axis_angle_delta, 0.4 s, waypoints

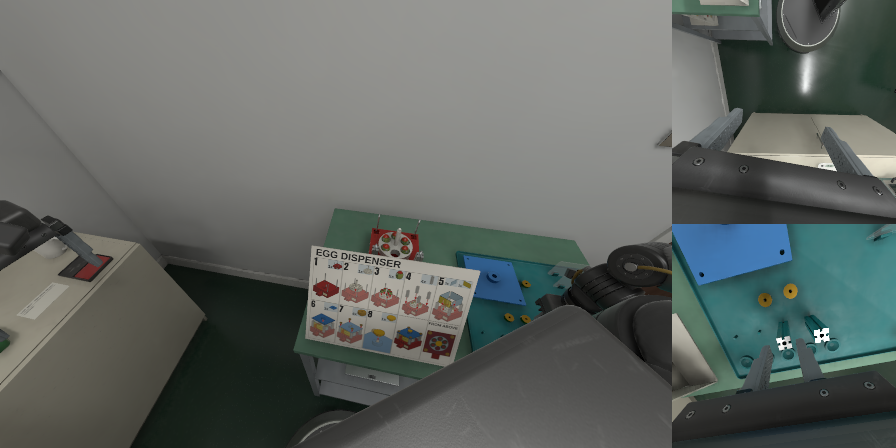R 147 -635 116, 0 0 -100, -55 -84 0, 34. L 431 280 461, 0 0 -100, -71 71 0, 110. Base. Camera 125 -31 775, 63 -26 -73, -38 -93 0

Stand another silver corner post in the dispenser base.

right position: 0.0 -0.1 -4.9; rotation: -0.21 -0.60 -0.77 0.7
left position: -0.1 0.0 0.0
